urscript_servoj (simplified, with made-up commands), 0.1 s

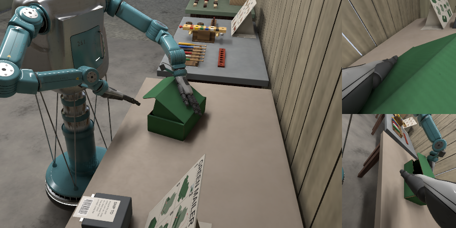R joints 62 61 -83 127 51 -46 2, 394 -168 78, 15 -10 -98, 40 91 -3, 30, tips 56 103 75, 27 144 96, 4 154 102. L joints 67 20 -73 72 57 -51 46, 584 30 64, -20 -33 -92, -97 21 13, 31, tips 55 -104 75, 27 -145 95, 5 -154 101. Torso joints 308. Base. Camera 1067 -1066 777, -36 77 -53, 90 44 3
right: servoj([1.0764, 1.0680, -1.4418, 2.2106, 0.8833, -0.8049, 0.0390])
right: rq_move(174)
right: set_thumb([0.056, 0.103, 0.075])
right: set_index([0.027, 0.144, 0.096])
right: set_middle([0.004, 0.154, 0.102])
left: servoj([1.1629, 0.3528, -1.2747, 1.2494, 0.9993, -0.8894, 0.7998])
left: rq_move(173)
left: set_thumb([0.055, -0.104, 0.075])
left: set_index([0.027, -0.145, 0.095])
left: set_middle([0.005, -0.154, 0.101])
set_torso([0.308])
set_base([0.000, 0.000, 0.0000])

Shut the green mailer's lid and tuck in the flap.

right: servoj([1.1420, 1.0293, -1.4775, 2.1860, 0.9240, -0.7958, -0.1909])
right: set_thumb([0.056, 0.104, 0.075])
right: set_index([0.026, 0.146, 0.095])
right: set_middle([0.004, 0.153, 0.103])
left: servoj([1.1632, 0.3441, -1.2757, 1.2272, 1.0234, -0.8971, 0.7806])
left: rq_move(178)
left: set_index([0.026, -0.142, 0.099])
left: set_middle([0.004, -0.153, 0.103])
